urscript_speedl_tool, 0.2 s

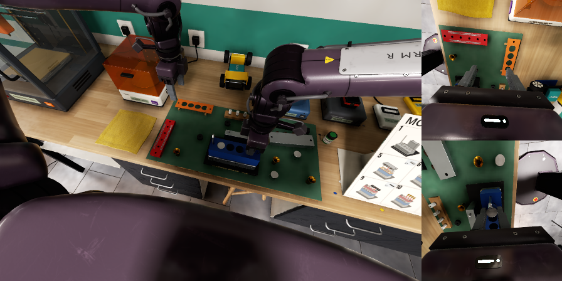R 127 470 255, 0 100 0, -25 0 -97, 24. L -116 413 451, 0 100 0, 24 0 97, 66. Base. Camera 1359, 0 86 51, 100 0 0

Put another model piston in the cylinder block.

speedl(in_tool([0.000, 0.000, 0.031, 0.00, 0.00, 0.00]), a=5) # right
rq_move(218) # right
speedl(in_tool([0.000, 0.000, 0.000, 0.00, 0.00, 0.00]), a=5) # left
rq_move(101) # left
set_base([0.000, 0.000, 0.00])
